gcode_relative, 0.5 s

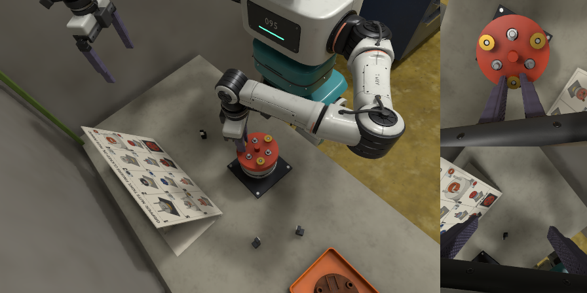R 541 -225 362, 0 0 -100, -82 -58 0, 128. L 416 135 149, 0 0 -100, 83 56 0, 23. Base. Camera 654 481 866, -22 -47 -86, -74 65 -16

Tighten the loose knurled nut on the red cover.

T2 G91 G1 X0.0 Y0.0 Z0.0 A0.0 B0.0 C1.0 S33.2
